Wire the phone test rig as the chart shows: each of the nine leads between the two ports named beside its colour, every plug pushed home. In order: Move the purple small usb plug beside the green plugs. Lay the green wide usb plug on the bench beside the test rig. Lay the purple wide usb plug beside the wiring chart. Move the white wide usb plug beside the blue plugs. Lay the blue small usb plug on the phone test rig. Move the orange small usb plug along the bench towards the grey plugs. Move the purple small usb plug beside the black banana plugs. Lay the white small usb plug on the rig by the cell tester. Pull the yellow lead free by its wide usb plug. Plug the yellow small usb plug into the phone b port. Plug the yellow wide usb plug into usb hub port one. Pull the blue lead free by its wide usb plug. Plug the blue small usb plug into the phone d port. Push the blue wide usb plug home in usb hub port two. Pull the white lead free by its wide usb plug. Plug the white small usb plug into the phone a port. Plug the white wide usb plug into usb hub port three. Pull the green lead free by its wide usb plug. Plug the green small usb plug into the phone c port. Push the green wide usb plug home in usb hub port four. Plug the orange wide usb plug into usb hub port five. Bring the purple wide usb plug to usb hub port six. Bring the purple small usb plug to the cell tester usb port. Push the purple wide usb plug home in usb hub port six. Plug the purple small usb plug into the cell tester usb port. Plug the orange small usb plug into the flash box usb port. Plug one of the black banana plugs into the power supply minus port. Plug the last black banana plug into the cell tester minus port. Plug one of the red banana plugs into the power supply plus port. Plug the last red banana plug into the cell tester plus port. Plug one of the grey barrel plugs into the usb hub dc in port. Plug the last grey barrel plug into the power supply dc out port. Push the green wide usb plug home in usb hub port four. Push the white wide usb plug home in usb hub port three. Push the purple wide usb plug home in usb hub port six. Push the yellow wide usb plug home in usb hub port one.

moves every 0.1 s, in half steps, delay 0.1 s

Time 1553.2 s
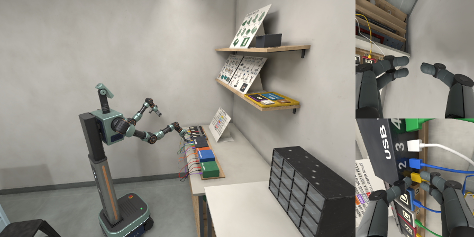C521 R515730689565576503424565496014t500486645i512517648m488517648e421688632 L430684773537587532446492584019t500518630i512483631m488482631e358678713

R516494497i500485495m500486496
Ri500485495
Ri500484494m500485495
hold
R512494498i500484494m500485495
R506494498i500484494m500485495
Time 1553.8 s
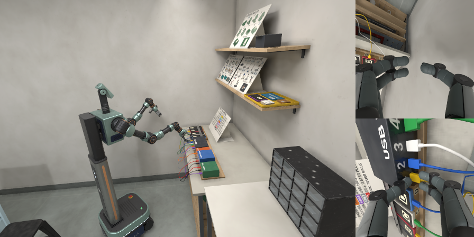C521 R515730689565576503424565496012t500486645i512515647m488515647e421688632 L430684773537587532446492584019t500518630i512483631m488482631e358678714

R502494496i500484494
R497494497
R495494497i500489496
R492492496i500492497m500492496
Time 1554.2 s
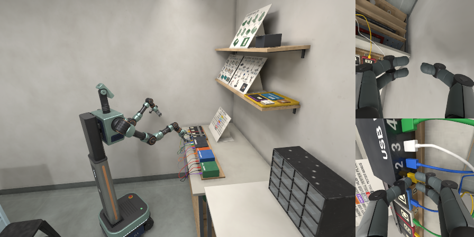C521 R514731689566575503425566496004t500486645i512507645m488507645e419691631 L431684773537587532446492584019t500518630i512483631m488482631e358678713

R489474496i500495498m500496498
R485456497i500502500m500502500
R482448500i500509503m500509503
R483448498i500511504m500510504
